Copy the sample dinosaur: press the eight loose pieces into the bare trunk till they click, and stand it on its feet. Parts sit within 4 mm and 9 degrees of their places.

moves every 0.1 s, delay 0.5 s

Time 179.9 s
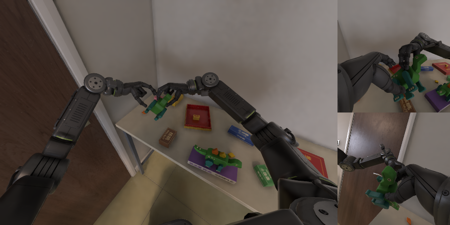C544 R495583352435568465424442529034t513516604i520562605m506563605r491534548l482534543e585587306 L480581355571567477455518413063t513498604i520423606m506423605r492467557l482468551e415590282

R493537525539503478500e495489508 L442528457512488517500
R495543527542502476500 L447527459512488516500
R498547528544500476500 L457523465510490514500
R500549528544497475500 L468517474507493510500
R501551526543495476500 L480511483504496507500
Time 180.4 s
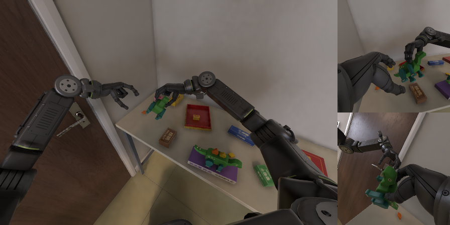C544 R493589357444581482418447520034t513516604i520562605m506563605r491534548l482534543e585585308 L460581349563577492462522410063t513498604i520423606m506423605r492466556l482468550e399587272

R501551524540494477500 L490506491
R501548519534494481500
R501542514527495485500
R500534508518496490500
R500528503511498494500
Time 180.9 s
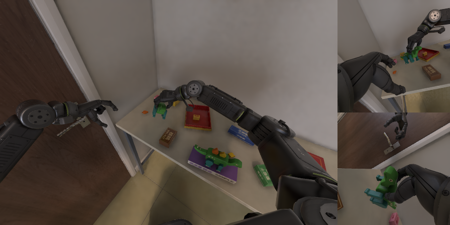C544 R493607370472590533404472496034t513516604i520563605m506563605r491534548l482534543e583583310 L441591336547587512471529409063t513498604i520423606m506423605r492466556l482468550e384588248

R500521501
R501518499
R501513499
R501509498
R500505498
